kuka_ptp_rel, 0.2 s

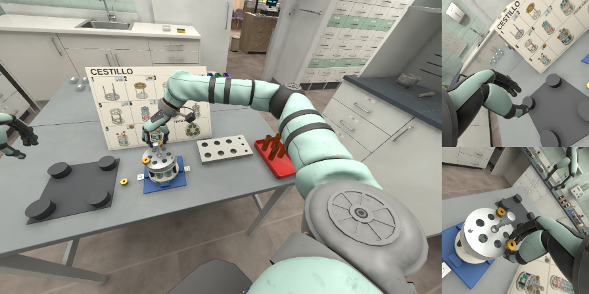R joints 84 62 -70 91 131 -67 -19, 542 -139 114, 0 -1 -100, 21 98 -1, 22, tips 12 22 105, 20 57 106, 6 56 105. L joints 120 63 -104 98 103 -54 60, 588 135 202, 0 0 -100, -94 34 0, 28, tips 13 -19 105, 20 -59 106, 5 -60 106. Torso joints 220. Base. Camera 142 -53 495, 52 -47 -71, -60 -79 9

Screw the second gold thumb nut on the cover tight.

R: PTP_REL {A1 0.28, A2 -6.97, A3 2.87, A4 -12.13, A5 14.43, A6 -19.84, A7 -17.92}
R: GRIP(22.5)
R: SET_thumb({thumb_x 1.1, thumb_y -1.1, thumb_z -0.1})
L: PTP_REL {A1 0.05, A2 0.06, A3 -0.01, A4 0.11, A5 -0.05, A6 -0.01, A7 0.09}
